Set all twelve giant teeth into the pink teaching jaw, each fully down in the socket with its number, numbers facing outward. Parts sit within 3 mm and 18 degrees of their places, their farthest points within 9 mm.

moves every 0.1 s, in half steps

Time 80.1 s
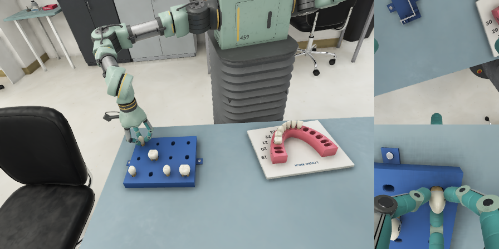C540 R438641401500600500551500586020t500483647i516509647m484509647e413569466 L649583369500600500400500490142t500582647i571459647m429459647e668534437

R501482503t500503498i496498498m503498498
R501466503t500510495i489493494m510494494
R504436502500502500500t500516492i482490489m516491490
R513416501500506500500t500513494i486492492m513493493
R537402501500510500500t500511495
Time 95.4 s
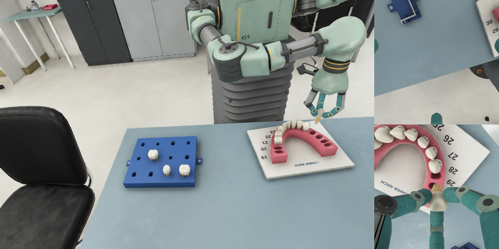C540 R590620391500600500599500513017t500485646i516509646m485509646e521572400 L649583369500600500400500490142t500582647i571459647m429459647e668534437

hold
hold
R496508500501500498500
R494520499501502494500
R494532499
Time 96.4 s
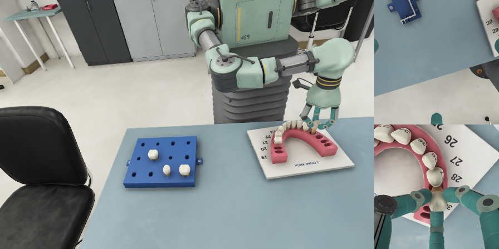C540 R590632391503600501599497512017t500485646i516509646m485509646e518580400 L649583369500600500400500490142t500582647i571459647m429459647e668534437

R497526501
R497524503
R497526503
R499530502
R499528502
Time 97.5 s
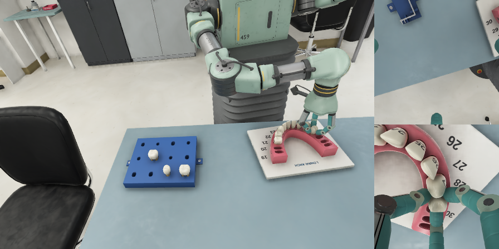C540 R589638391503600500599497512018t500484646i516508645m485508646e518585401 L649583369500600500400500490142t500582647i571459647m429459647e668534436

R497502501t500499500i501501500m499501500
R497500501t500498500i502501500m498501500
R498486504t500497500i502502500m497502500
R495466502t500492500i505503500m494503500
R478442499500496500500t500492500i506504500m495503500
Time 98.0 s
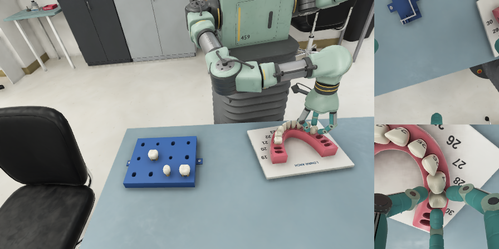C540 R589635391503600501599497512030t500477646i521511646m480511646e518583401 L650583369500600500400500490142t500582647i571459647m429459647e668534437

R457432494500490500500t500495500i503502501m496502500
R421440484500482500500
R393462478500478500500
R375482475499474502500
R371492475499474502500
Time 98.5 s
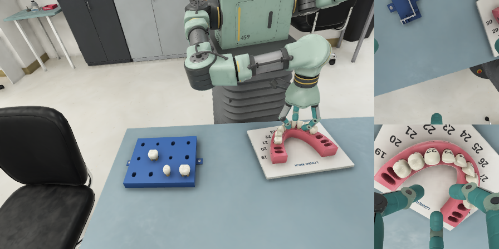C540 R572626387503600501597497525036t500474646i523513647m478513646e501575398 L649583369500600500400500490142t500582647i571459647m429459647e668534437

R371496475499474502500
R371498475499474502500
R371498475499472502500
R371498475500472500500
R371498475500474500500
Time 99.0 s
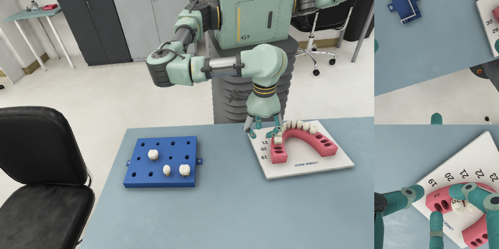C540 R539625380502600500588498547036t500474646i523513647m478513646e474572402 L649583369500600500400500490142t500582647i571459647m429459647e668534437

R371498475499474502500
R371498475499474502500
R373498476499474502500
R371498475499474502500
R374498474499474502500
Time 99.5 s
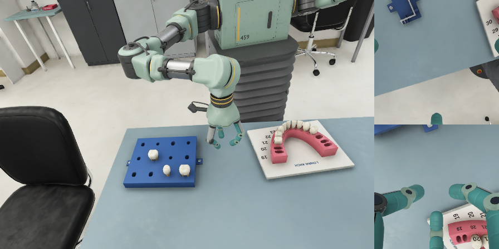C540 R510626374501600500576499565036t500474646i523513647m478513646e452568412 L649583369500600500400500490142t500582647i571459647m429459647e668534437

R372498473499474502500
R374498474499474502500
R373498476499474502500
R374498474499472502500
R375508475499472502500
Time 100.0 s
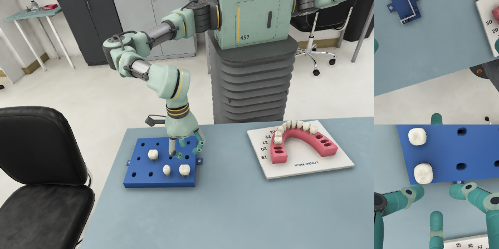C540 R480626367501600500561499579036t500474646i523513647m478513646e438565423 L649583369500600500400500490142t500582647i571459647m429459647e668534437

R384520476499474502500
R413544483499480502500
R445562491500488500500
R477564498
R493552501
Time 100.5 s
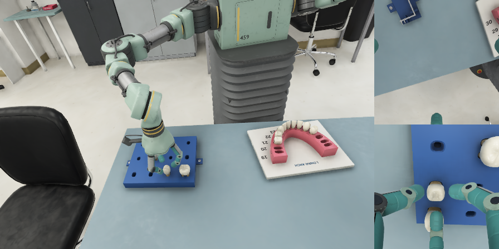C540 R465638364501600501551499586036t500474646i523513647m478513646e434569427 L649583369500600500400500490142t500582647i571459647m429459647e668534437

R502530501
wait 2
R501496503
hold
Rt500504500i496498500m503498500
R501498503t500505500i495498500m504498500
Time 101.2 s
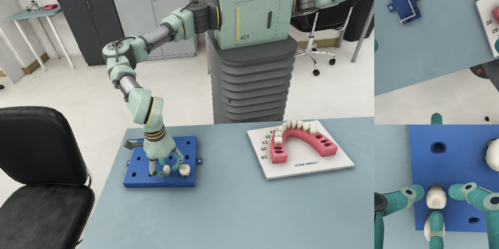C540 R465640364500600500552499586034t500475646i522512647m478512646e434571427 L649583369500600500400500490142t500582647i571459647m429459647e668534437

R501500503t500505500i495498500m504498500
Rt500505500i495497500m504498500
Rt500505500i495497500m504498500
R501498503t500502500i495497500m504498500
R501496503t500499500i500500499m504498500
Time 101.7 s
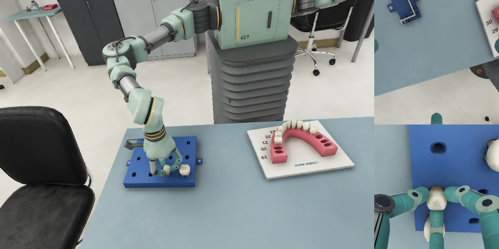C540 R465641364500600500552499586022t500481647i516510648m484509647e434571427 L649583369500600500400500490142t500582647i571459647m429459647e668534437

R501482503t500505498i494496497m504497498
R501464503t500513495i485491492m512493493
R504434502499504502500t500515493i482489490m515491491
R514412504499508502500
R538400508500516500500
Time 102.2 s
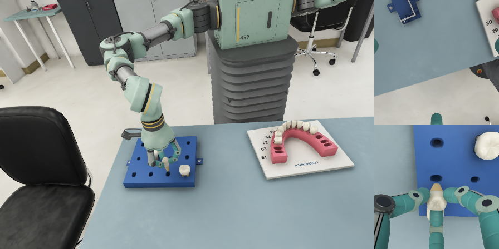C540 R466631364500600500553500584019t500483646i515509647m485509646e434566427 L649583369500600500400500490142t500582647i571459647m429459647e668534437

R566406514500524500500
R597432519500528500500
R615460521500530500500
R625484524500528500500
R627492524500528500500
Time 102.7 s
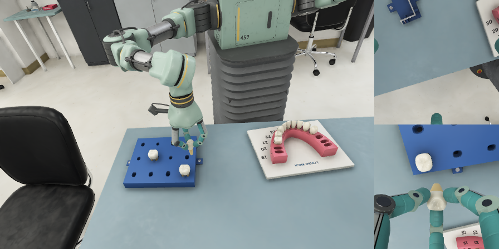C540 R490617368500600500571500570019t500483646i515509647m485509646e440561421 L649583369500600500400500490142t500582647i571459647m429459647e668534437

R627498524500528500500
R627498524501530498500
R627498524501530498500
R627496524501530498500
R627496524500528500500
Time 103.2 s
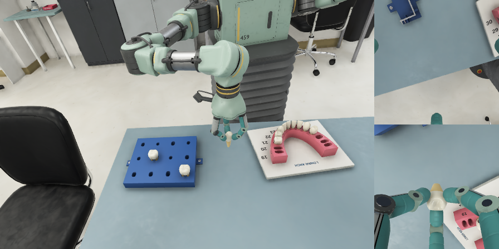C540 R519617373500600500586500552019t500483646i515509647m485509646e456564410 L649583369500600500400500490142t500582647i571459647m429459647e668534437

R627496524500528500500
R625498524500528500500
R625498524499530497500
R625496524499530497500
R625496524498530499500
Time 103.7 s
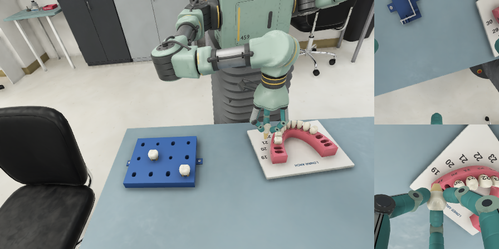C540 R548617378500600500595500531019t500483646i515509647m485509646e479566400 L649583369500600500400500490142t500582647i571459647m429459647e668534437

R625496525500528500500
R625498525500528500500
R625498524501528498500e622518496
R624498523499528497500
R615498523499526497500
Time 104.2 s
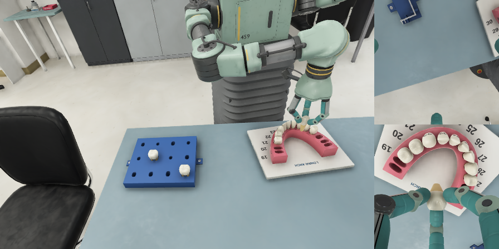C540 R578617383500600500600500509019t500483646i515509647m485509646e507569398 L649583369500600500400500490142t500582647i571459647m429459647e668534437

R600500521498524499500
R580508516500520500500
R558512513500516500500
R532512508
hold
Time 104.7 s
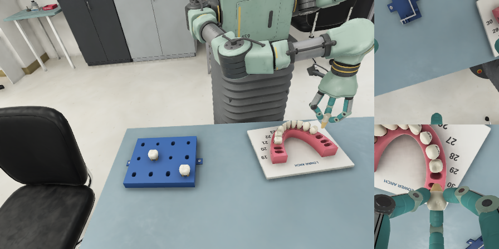C540 R593620386500600500600500496019t500483646i515509647m485509646e525570401 L649583369500600500400500490142t500582647i571459647m429459647e668534437

hold
hold
hold
hold
Ri485489491m515491491
R495496502
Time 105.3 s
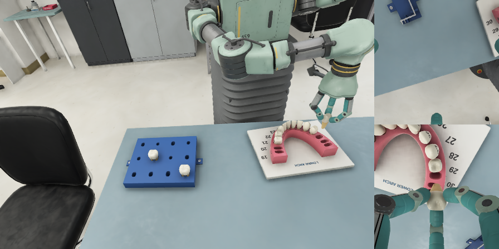C540 R593620386500600500600500496019t500483646i515509647m485509646e525570401 L649583369500600500400500490142t500582647i571459647m429459647e668534437

R493498501
hold
R497498503
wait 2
R499506502
R499516502501500498500
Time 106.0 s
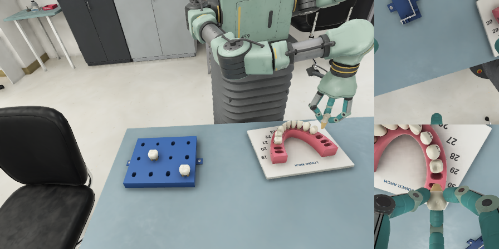C540 R593620386500600500600500496019t500483646i515509647m485509646e524571401 L649583369500600500400500490142t500582647i571459647m429459647e668534437

R499532502
R497540501
R497546503
R497544503
R498540504
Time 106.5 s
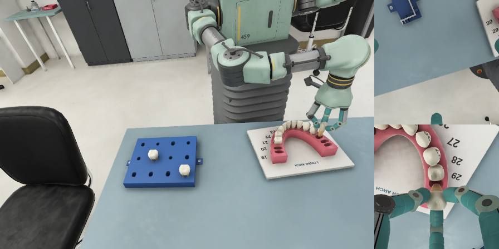C540 R593629386500600501600500496019t500483646i515509647m485509646e524577401 L649583369500600500400500490142t500582647i571459647m429459647e668534437

R499532502
R499528502
R497524501
R497526503
R497530501t500515493i482489490m516490491
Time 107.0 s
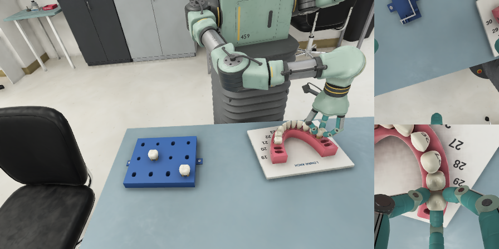C540 R593636386501600501600499496019t500482646i515508646m485508646e524582402 L649583369500600500400500490142t500582647i571459647m429459647e668534437

R497528501t500517492i480488488m518489489
R497522501t500519491i478487486m520488487
R497518501
Ri477487486
Rt500518491
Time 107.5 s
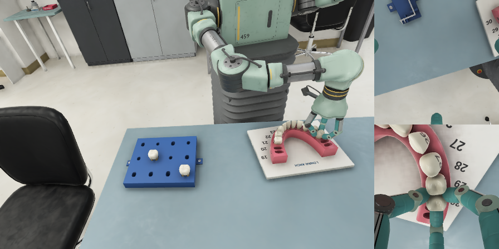C540 R593638386501600500600499496018t500482646i515508646m485508645e524583402 L649583369500600500400500490142t500582647i571459647m429459647e668534437

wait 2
R497510501t500510496i488493494m511494495
R497502501t500500501i499500500m501500500
Rt500498500i501501500m499501500
R497500503t500497500i502501500m498501500
R497486503t500497500i503502500m497502500
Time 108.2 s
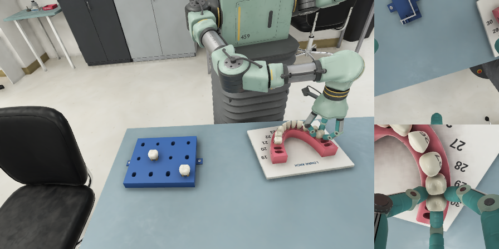C540 R593638386500600501600500496024t500479647i517509646m483510646e524583402 L650583369500600500400500490142t500582647i571459647m429459647e668534437

R495466502t500493500i507504500m493504500
R478442499498494499500t500491500i509506500m491505501
R454430495498488499500
R420440488500478500500
R393462480500470500500
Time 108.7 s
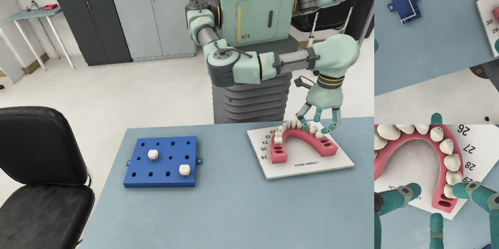C540 R583626384501600500600499505044t500470647i526515647m475515647e517575399 L649583369500600500400500490142t500582647i571459647m429459647e668534437

R375484476502466501500m499501500e387490488
R368494476500466500500
R370498477500466500500
R370496477500466500500
R372498477500466500500
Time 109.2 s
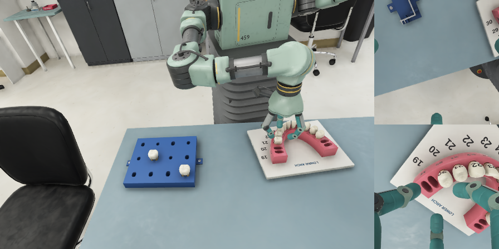C540 R554625378501600500595499532045t500470647i527516647m474515647e489573399 L649583369500600500400500490142t500582647i571459647m429459647e668534437

R370498477499466502500
R371498475499466502500
R370498477501466503500
R370498477500466500500
R370498477500464500500
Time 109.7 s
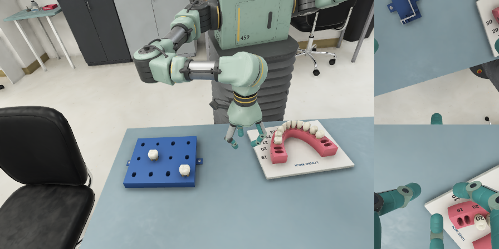C540 R524625372501600500583499556045t500470647i527516647m474515647e465569405 L649583369500600500400500490142t500582647i571459647m429459647e668534437

R371500475500464500500
R371498475499466502500
R372498477499466502500
R372500477499466502500
R375510476500466500500
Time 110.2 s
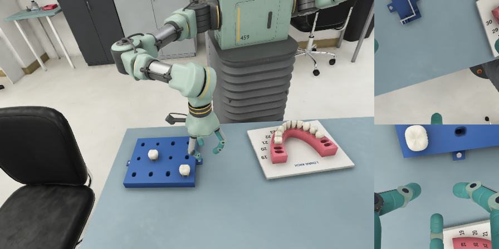C540 R495626366500600500564500577045t500470647i527516647m474515647e447566416 L649583369500600500400500490142t500582647i571459647m429459647e668534437

R383522478500468500500
R413544485500474500500
R445562491499482502500
R475564497
R493552501
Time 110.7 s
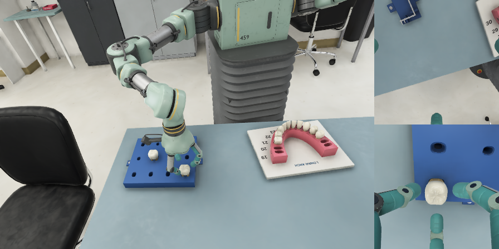C540 R479638363500600501551500586045t500470647i527516647m474515647e440570421 L649583369500600500400500490142t500582647i571459647m429459647e668534437

R501530503
hold
hold
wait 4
R504496502
hold
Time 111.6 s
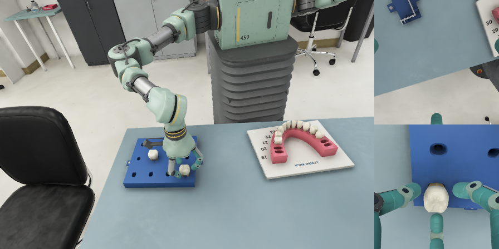C540 R479640363500600500551500586045t500470647i527516647m474515647e440572421 L649583369500600500400500490142t500582647i571459647m429459647e668534437

hold
hold
R501500503t500505500i497498500m503498500
R501504503i496498500m504497500
Rt500505500i496498500m504497500
R499500502t500505500i496498500m504497500
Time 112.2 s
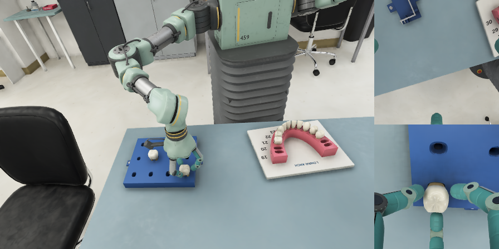C540 R480641363500600500551500586037t500475647i524514647m477513647e440572421 L649583369500600500400500490142t500582647i571459647m429459647e668534437

Rt500505500i496497500m504498500
R499494502t500501500i496497500m504498500
R501482503t500501500i499500500m501500500
R501464503t500507497i493496496m508495496
R505434502500506500500t500514494i486492492m515491492
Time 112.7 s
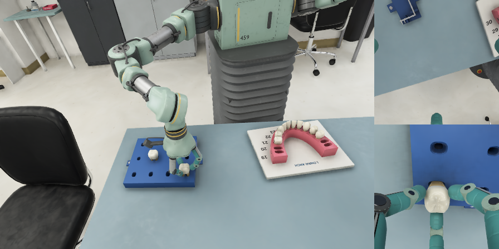C540 R480640363500600500551500586032t500477647i521512647m479512647e440571421 L649583369500600500400500490142t500582647i571459647m429459647e668534437

R512412503500512500500t500517492i481489490m519489489
R536400507500522500500
R565406512500530500500m518490491
R596432515500534500500
R613460516500536500500
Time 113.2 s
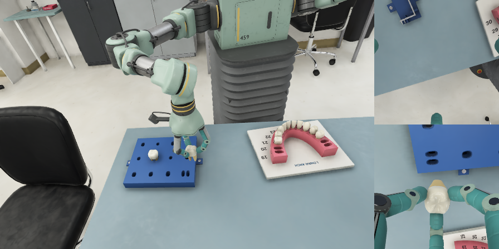C540 R490620364500600500566500575029t500479646i520512646m481511646e444562418 L649583369500600500400500490142t500582647i571459647m429459647e668534437

R623482518500536500500
R627492520500538500500
R627496520501538498500
R627498520501536498500
R627498520501536498500
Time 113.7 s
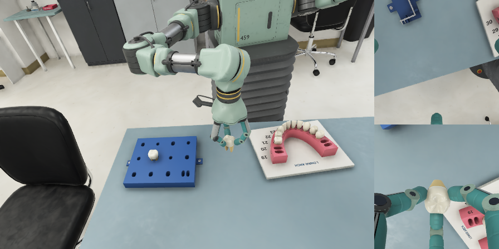C540 R516618368500600500583500555029t500479646i520512646m481511646e460563407 L649583369500600500400500490142t500582647i571459647m429459647e668534437

R627496520500536500500
R627496520500538500500
R625496519500538500500
R625496519498538499500i483488491
R625496519498536499500
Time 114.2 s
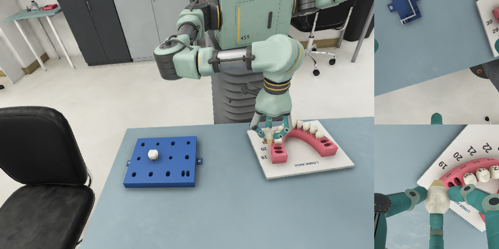C540 R548617372500600500597500526029t500479646i520512646m481511646e484566399 L649583369500600500400500490142t500582647i571459647m429459647e668534437

R624498521499536497500
R624496521501536498500e619516494
R623496520501536498500e627514500
R623498518500536500500
R613498516498534499500
